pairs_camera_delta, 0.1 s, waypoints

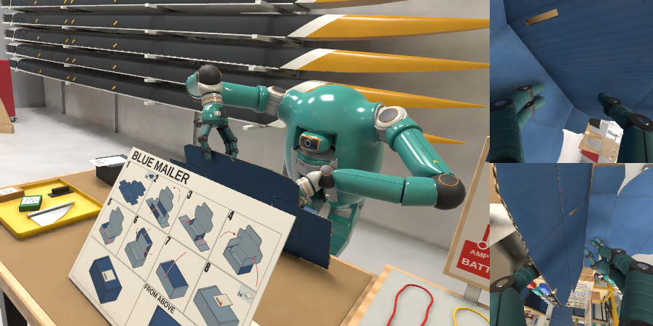R -72 -20 927, 14 98 -10, 60 0 80, 76, tips 0 -45 146, 12 48 146, -12 48 146. L 29 144 940, -89 45 -3, -41 -84 -35, 79, tips 0 49 145, 12 -47 147, -12 -47 147. Base. Camera 465, 10 -95 -29

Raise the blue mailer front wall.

R: position x=+35 y=-20 z=+39 rotation rx=+1.9 ry=+0.2 rz=-1.5 thumb thumb_x=+0 thumb_y=+0 thumb_z=+0 index index_x=+0 index_y=+0 index_z=+0 middle middle_x=+0 middle_y=+0 middle_z=+0 | L: position x=-2 y=+9 z=+2 rotation rx=+0.0 ry=+0.0 rz=-0.3 grip=+15 thumb thumb_x=+0 thumb_y=+0 thumb_z=+0 index index_x=+0 index_y=-13 index_z=-1 middle middle_x=+0 middle_y=-14 middle_z=-1 | base forward=+0 left=+0 turn_left=+0.0
